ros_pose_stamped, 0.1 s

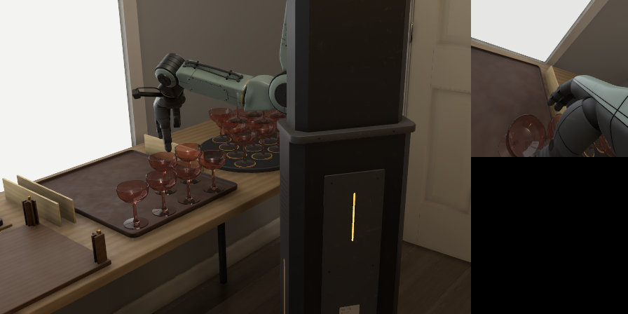R 451 319 942, 1 -1 -100, 100 0 1, 95, tips 20 -1 149, 30 113 150, 8 113 150, -13 48 80. Camera -1223 453 1509, 92 -19 -35, -21 -98 -3
pose: {position: {x: 0.4511, y: 0.3186, z: 0.9421}, orientation: {x: 0.708, y: 0.706, z: 0.001, w: 0.006}}
gripper: {position: 0.0953}
thumb: {thumb_x: 0.0198, thumb_y: -0.0014, thumb_z: 0.1489}
index: {index_x: 0.0303, index_y: 0.1131, index_z: 0.1500}
middle: {middle_x: 0.0078, middle_y: 0.1131, middle_z: 0.1500}
ring: {ring_x: -0.0133, ring_y: 0.0481, ring_z: 0.0798}

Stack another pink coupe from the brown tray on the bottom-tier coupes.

pose: {position: {x: 0.4408, y: 0.3295, z: 0.9255}, orientation: {x: 0.707, y: 0.707, z: 0.001, w: 0.002}}
thumb: {thumb_x: 0.0198, thumb_y: -0.0008, thumb_z: 0.1489}
index: {index_x: 0.0303, index_y: 0.1128, index_z: 0.1500}
middle: {middle_x: 0.0077, middle_y: 0.1128, middle_z: 0.1500}
ring: {ring_x: -0.0133, ring_y: 0.0481, ring_z: 0.0792}
